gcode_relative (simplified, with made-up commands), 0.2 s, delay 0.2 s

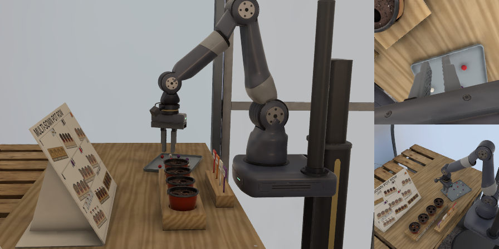R 412 47 94, 1 1 -100, 94 -33 1, 20. Base. Camera 501 1541 447, -10 -98 -18, -100 10 2

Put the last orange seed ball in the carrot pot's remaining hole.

G91 G1 X0.8 Y-7.2 Z-18.3
